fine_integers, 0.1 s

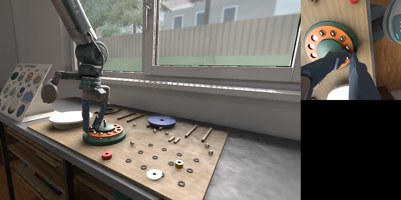R 431 -61 49, -6 6 -100, -71 70 8, 11. Camera 14 -411 251, 94 30 -19, 31 -95 3
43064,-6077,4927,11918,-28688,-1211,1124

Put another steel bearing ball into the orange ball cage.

43075,-6026,4977,11998,-28642,-1222,2624
